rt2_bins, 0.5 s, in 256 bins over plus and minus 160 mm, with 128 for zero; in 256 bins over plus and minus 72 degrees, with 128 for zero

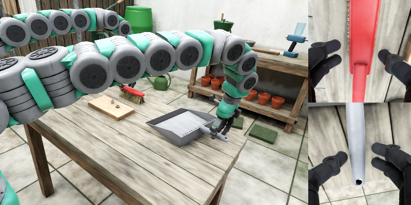R 769 -483 60, 1 12 -99, 99 -15 -1, 33, tips 0 -26 146, 12 24 147, -12 24 147. L 810 74 67, 0 0 -100, -100 -4 0, 51, tips 0 35 146, 12 -34 147, -12 -34 147. Camera 87 -706 519, 69 56 -46, 65 -76 6

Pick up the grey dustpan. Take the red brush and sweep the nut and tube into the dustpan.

0 128 129 123 128 128 128 247 128 135 128 128 121 128 128 121 128 128 128 123 128 128 128 187 128 122 128 128 134 128 128 134 128
